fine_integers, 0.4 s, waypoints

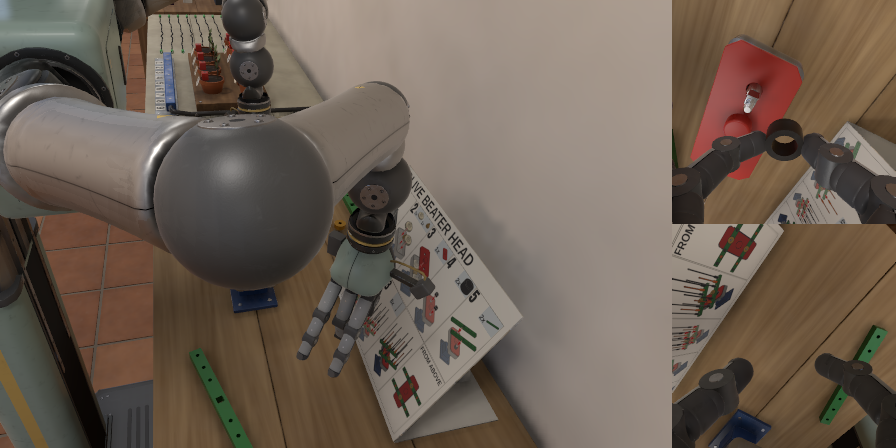R 424 -316 220, 0 0 -100, -77 -64 0, 41, tips 0 -30 145, 23 99 133, 0 29 146, -23 103 129. L 351 76 216, 2 -10 -99, 94 35 -2, 20, tips 0 20 145, 23 -79 144, 0 -18 146, -23 -84 143. Base. Camera 210 -762 746, 28 76 -59, 95 -30 8
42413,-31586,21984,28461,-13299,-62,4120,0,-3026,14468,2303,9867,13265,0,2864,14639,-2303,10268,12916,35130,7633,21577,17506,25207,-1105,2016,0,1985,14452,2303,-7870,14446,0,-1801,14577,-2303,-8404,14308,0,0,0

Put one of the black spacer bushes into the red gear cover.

42436,-31619,21965,28461,-13302,-62,4131,0,-3011,14460,2303,10205,12926,0,2874,14633,-2303,10210,12950,33095,5629,19286,17524,25240,-1179,523,0,992,14137,2303,-7823,14467,0,-453,14103,-2303,-8892,13972,-4,4,-1
